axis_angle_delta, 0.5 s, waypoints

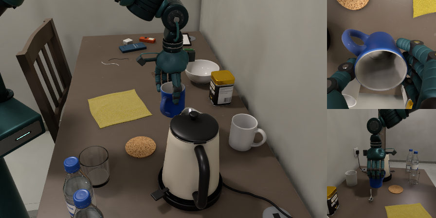R 483 483 157, 0 0 -100, -79 62 0, 70, tips 0 -47 144, 35 30 146, 12 40 147, -12 42 147, -35 32 147. Camera 959 -170 666, -50 64 -58, 79 62 0

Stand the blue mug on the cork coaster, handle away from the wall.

position: -1.8 -9.0 -1.0; rotation: -0.01 -0.01 -1.00 35.6; gripper: 5.6; thumb: 0.0 1.6 -0.2; index: 0.0 0.0 0.0; middle: 0.0 -1.1 -0.1; ring: 0.0 -1.3 -0.1; little: 0.0 -0.5 -0.1
